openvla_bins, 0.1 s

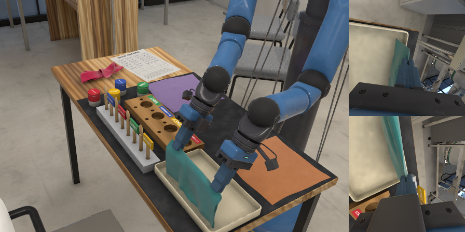R 11 87 1073, -47 85 25, -70 -19 -69, 2. L 111 181 941, -47 85 24, -70 -20 -68, 2. Base. Camera 790, 6 -83 -56

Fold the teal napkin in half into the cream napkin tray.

131 130 131 128 128 128 11 130 130 131 128 128 128 13 128 128 128
